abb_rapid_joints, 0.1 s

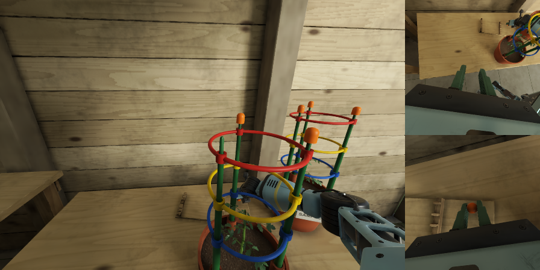R joints 70 64 -55 67 -129 42 45, 579 -644 699, 49 -31 -82, -53 -85 0, 21. L joints 127 34 -46 108 97 -101 -156, 466 110 1195, 34 -46 -82, -80 -59 0, 30. Torso joints 364. Base. Head -40 19. Camera 201 -60 1307, 72 -61 -33, -64 -77 0
T_ROB_R: MoveAbsJ [69.5,64.5,-55.4,66.7,-129.1,42.3,45.1], vmax, fine, tool0;
T_ROB_R: g_MoveTo 20.8;
T_ROB_L: MoveAbsJ [126.9,34.4,-45.8,108.4,97.5,-101.1,-155.9], vmax, fine, tool0;
T_ROB_L: g_MoveTo 30.3;
Set_torso [363.6];
Set_base [0.0,0.0,0.0];
Set_head [-40.0,19.5];

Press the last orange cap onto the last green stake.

T_ROB_R: MoveAbsJ [71.5,68.6,-54.3,72.8,-125.5,46.8,40.9], vmax, fine, tool0;
T_ROB_R: g_MoveTo 1.4;
Set_base [0.0,0.1,0.0];
